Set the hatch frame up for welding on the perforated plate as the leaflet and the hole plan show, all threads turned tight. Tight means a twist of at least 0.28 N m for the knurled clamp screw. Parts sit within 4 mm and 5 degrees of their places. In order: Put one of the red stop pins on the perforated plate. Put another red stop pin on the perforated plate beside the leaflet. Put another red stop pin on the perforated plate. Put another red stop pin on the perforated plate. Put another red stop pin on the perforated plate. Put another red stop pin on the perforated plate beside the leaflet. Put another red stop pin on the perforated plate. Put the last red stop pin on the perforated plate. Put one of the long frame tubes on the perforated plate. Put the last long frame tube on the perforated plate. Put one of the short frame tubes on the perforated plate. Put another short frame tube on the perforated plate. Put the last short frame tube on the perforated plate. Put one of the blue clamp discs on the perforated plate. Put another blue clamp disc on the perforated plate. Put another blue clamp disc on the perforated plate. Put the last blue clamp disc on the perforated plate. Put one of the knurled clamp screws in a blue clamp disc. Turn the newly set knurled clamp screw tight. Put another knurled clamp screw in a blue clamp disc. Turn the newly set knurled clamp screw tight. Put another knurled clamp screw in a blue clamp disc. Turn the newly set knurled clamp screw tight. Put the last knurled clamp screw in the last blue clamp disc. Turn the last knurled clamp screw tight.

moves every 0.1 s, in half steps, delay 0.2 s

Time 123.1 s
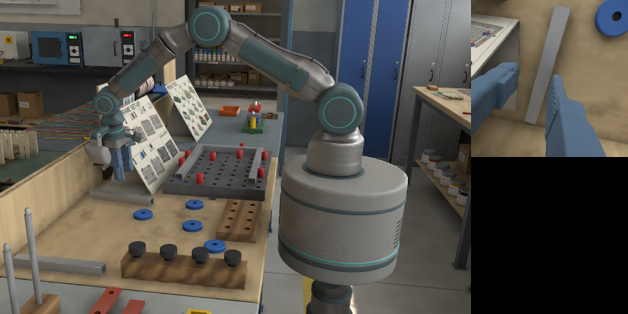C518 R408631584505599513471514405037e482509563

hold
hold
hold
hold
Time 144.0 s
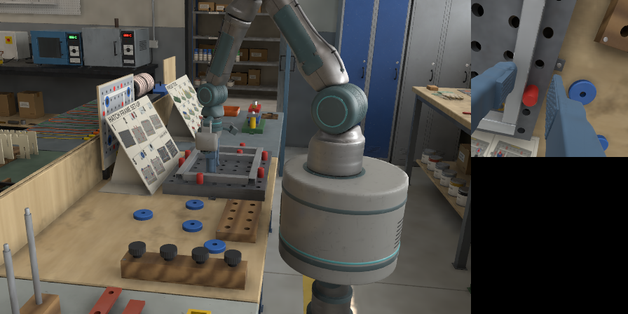C518 R477627600499600498488498401051e517479580

R455532397488502501500
R464550420488500501500
R480554452
R493546479
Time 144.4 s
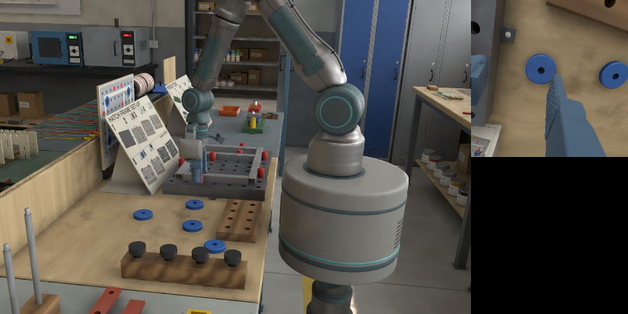C518 R467632576499600490487490401069e507482569

R501526496
hold
hold
R502498500
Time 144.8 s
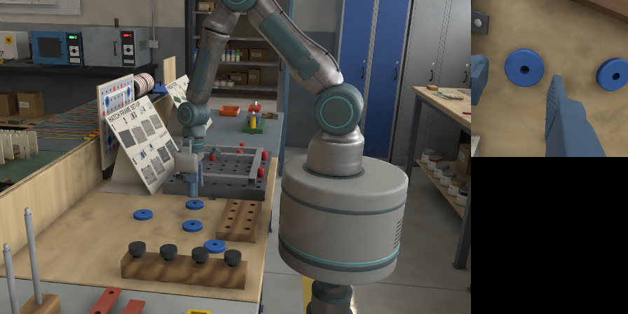C518 R466638573499599488488488401069e502486570

hold
R500512500
R500536500
R502554500
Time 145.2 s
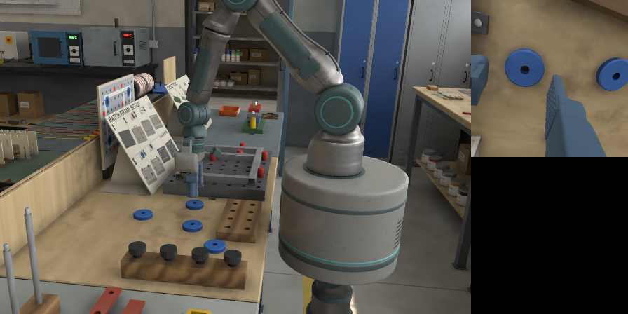C518 R466639573498599488488488401069e501487570

R502552504
R503536506
hold
R504502500500502502477
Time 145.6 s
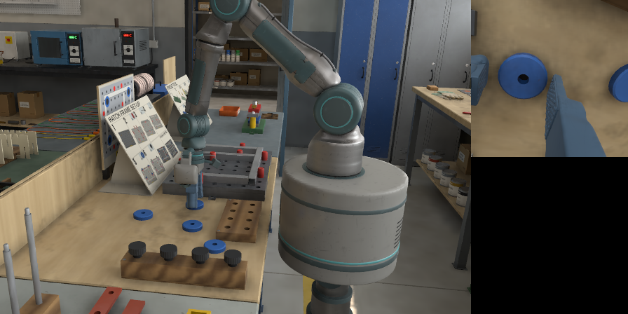C518 R466649574499599488488488401069e495494573

hold
hold
hold
hold
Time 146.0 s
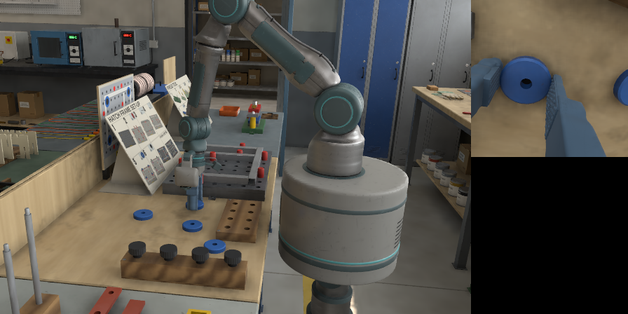C518 R466649574498599488487488402056e495495573

hold
R502486500
R502466500
R503438506
R508412513
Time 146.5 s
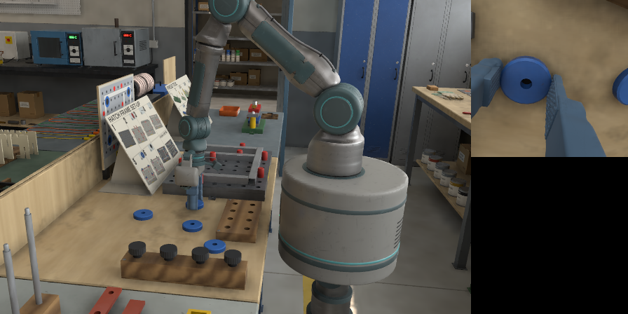C518 R466647574498599488487488402055e496493572

R516402530
R525406551
R536426576
R545450601
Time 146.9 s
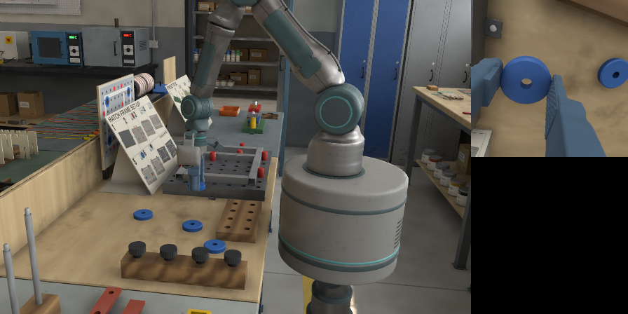C518 R468632578497599488487488402055e506483571

R554472616
R557488626
R561496627
R561500627
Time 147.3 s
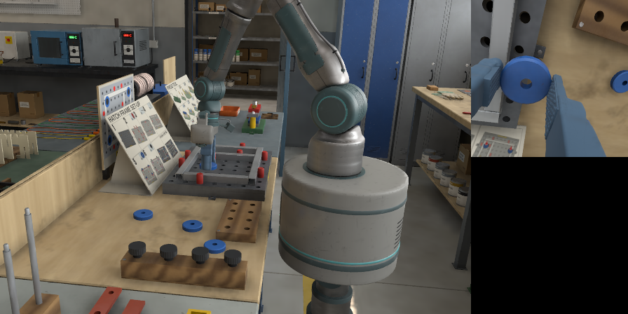C518 R478623601497599487487487402055e520477582

R559498627
R559498627
R559498627
R561498627
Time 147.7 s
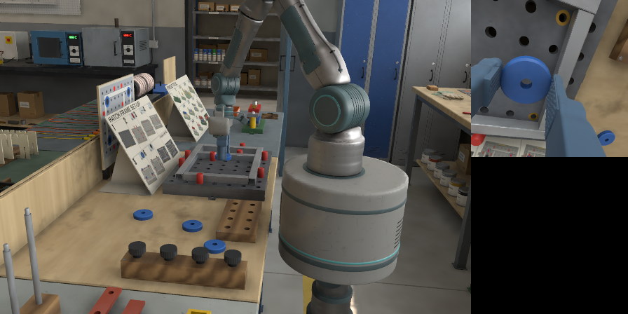C518 R490623627497599487487487402055e527480595

R559498627
R559498627
R559500625
R559500625
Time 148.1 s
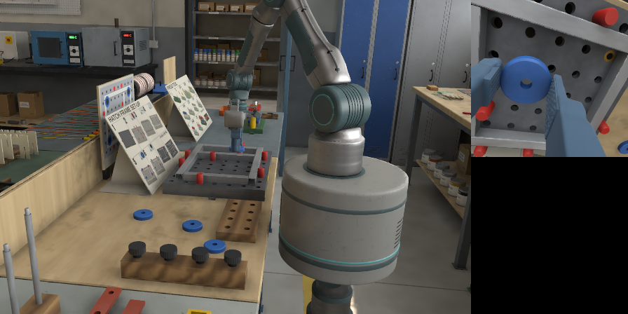C518 R501623652498599487487487402055e534485608

R556504620
R551508610
R539516586
R525522553
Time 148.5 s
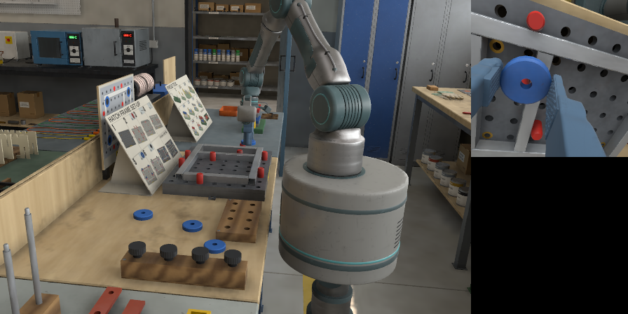C518 R511623673498599487487487402055e539491617

R511520523
R503510506
hold
hold
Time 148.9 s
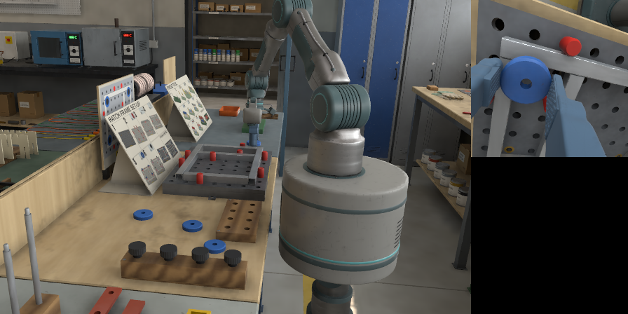C518 R516628683498599488487488402055e541499625

R502510498
R502522498
R502526498
R500520500502500502500
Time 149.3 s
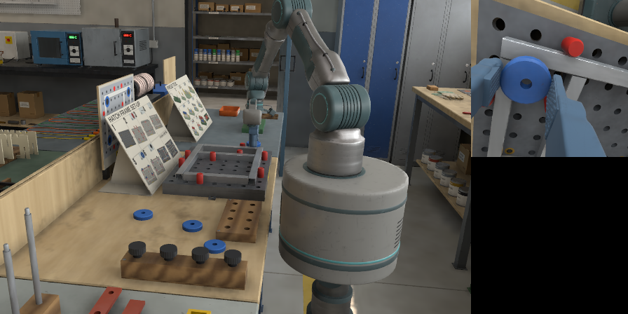C518 R516630683498599488487488402055e541500626

hold
hold
R501500496
hold
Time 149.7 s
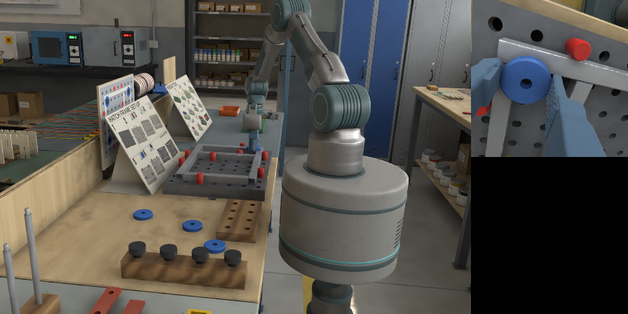C518 R516633684498599489487489401055e540502627

hold
R501502496498500500510
hold
hold
hold
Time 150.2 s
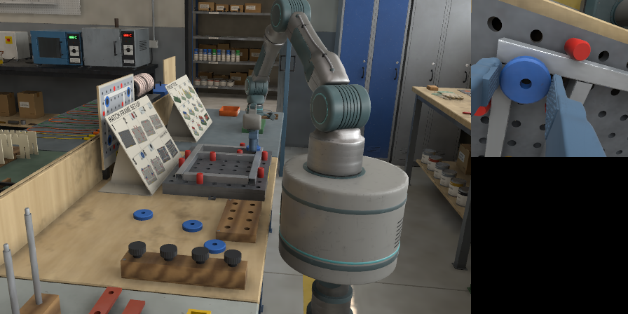C518 R516633683498599488487488402065e540502628

R500496498
R499494496
R499484494
R501470494
R494462485
R479466466
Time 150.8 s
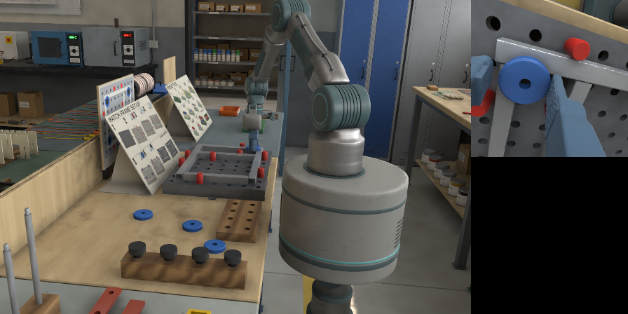C518 R516633683498599488487488402065e540502627

R459476437
R442484411
R431492390500500500503
R426494383
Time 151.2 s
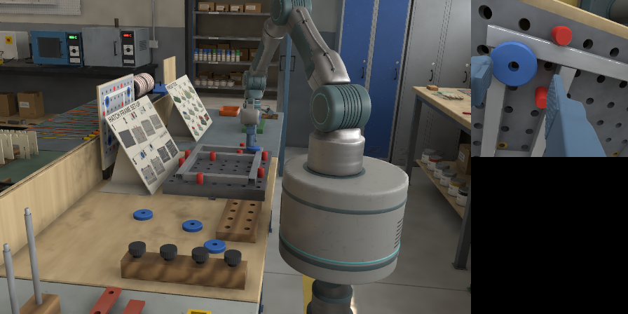C518 R510627675498599488487488402065e537494619

R424496381
R424496381
R422498379
R422498379
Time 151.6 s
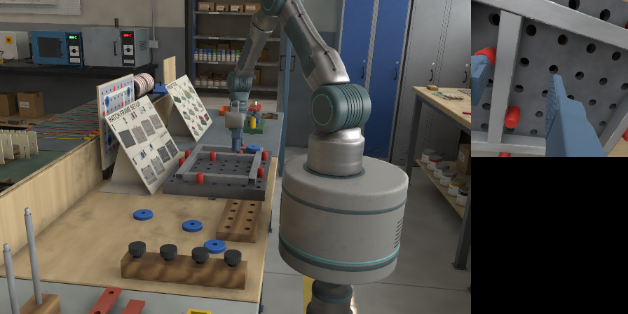C518 R497626655498599489487489401068e531489610

R422498379
R424496379
R424496379
R422498379
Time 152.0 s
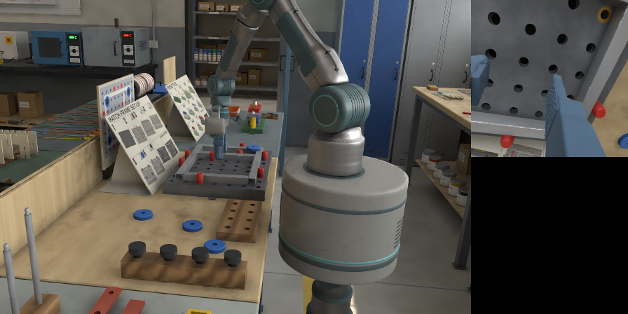C518 R479626629498599489487489401068e519484595

R422498379
R422498379
R422496379
R420496381
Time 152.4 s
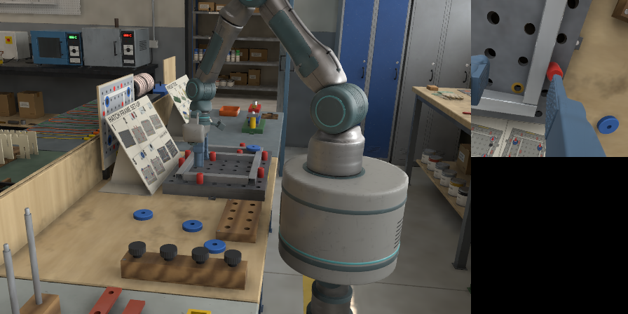C518 R464626605498599489487489402068e510484582

R422498381
R422498381
R422500381
R422504383
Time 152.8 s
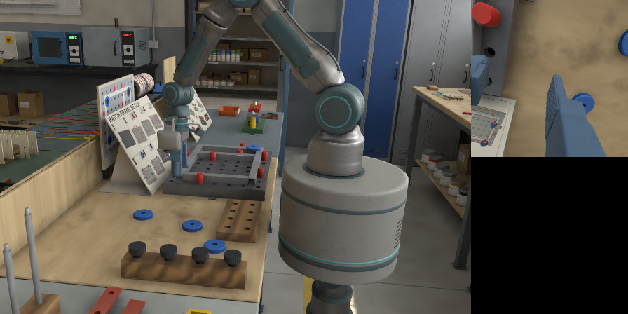C518 R448626581498599489487489402068e502486569

R429520392
R439540407
R457552435
R477552467
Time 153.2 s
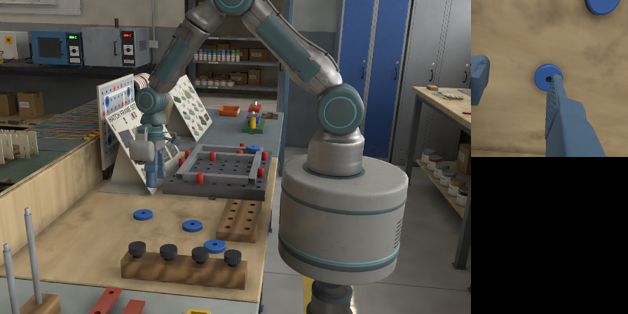C518 R435628561498599489487489402068e496490559

R493538491
R498518500
hold
hold
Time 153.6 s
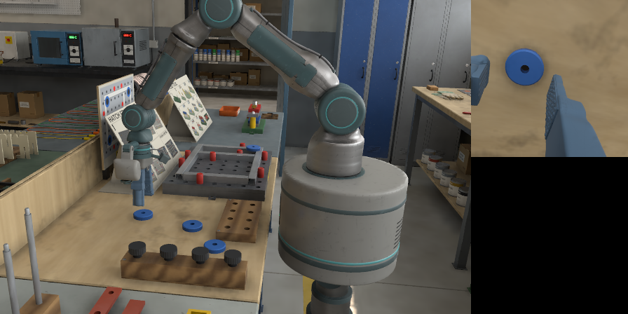C518 R429638552498599488487488402068e488499555

hold
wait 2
R504498503
hold
hold
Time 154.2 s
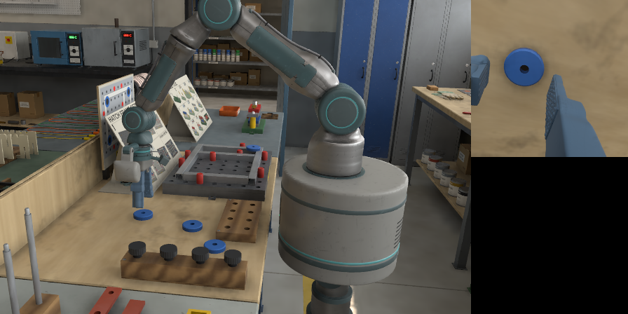C518 R429638552498599488487488402068e488499555

hold
R502522500
R502546500
R503556504
R503544508500500500500
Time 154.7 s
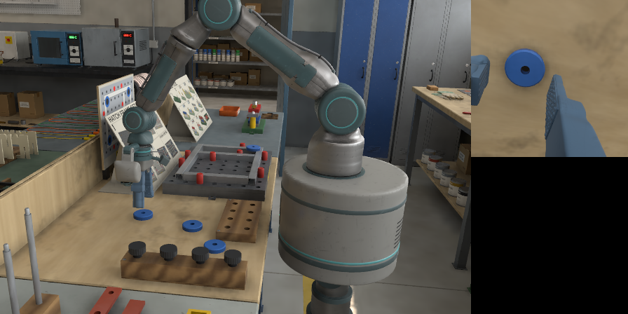C518 R429639552497599488487488402068e487499555

R505524505
R504508501500500500478
hold
hold
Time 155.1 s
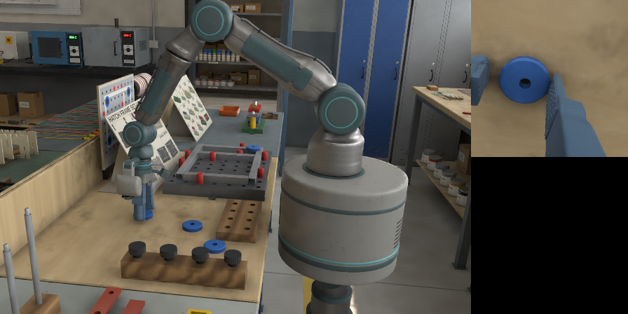C518 R429649553498599488487488402068e483506556

R502496502
hold
hold
R502494500
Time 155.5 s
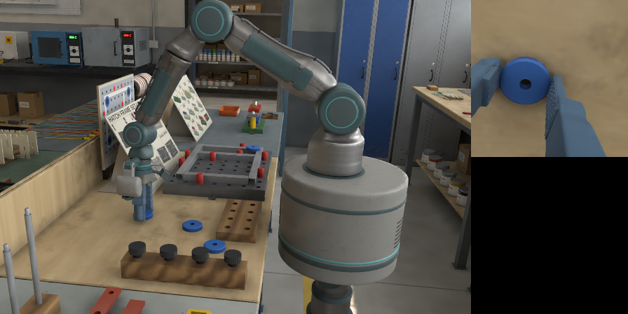C518 R429649553498599488487488402056e483506556

R502474500
R503448504
R504418516
R512404529
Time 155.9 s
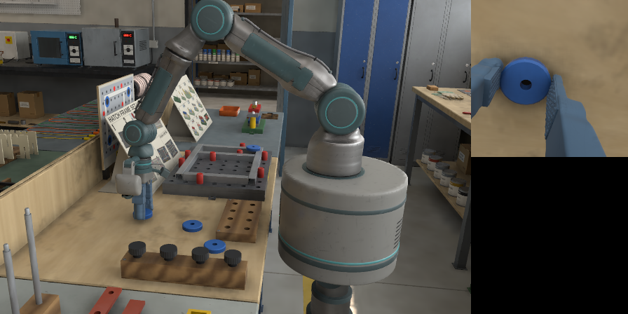C518 R429645553498599488487488402055e485503556

R517404556
R525420583
R531448611
R535472629
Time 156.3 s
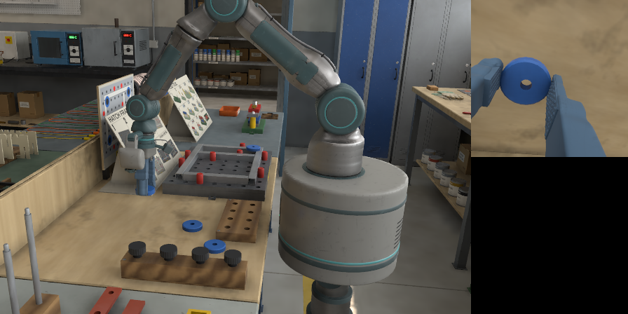C518 R432628563498599488487488402055e495491561

R538488638
R540496640
R542498640
R540498640
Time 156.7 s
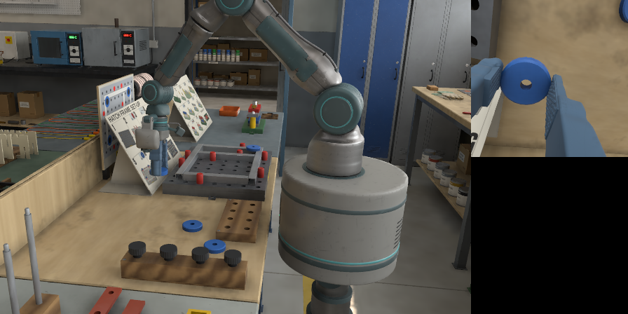C518 R439624589498599487487487402055e500490575

R541498640
R540498640
R540498640
R538498640
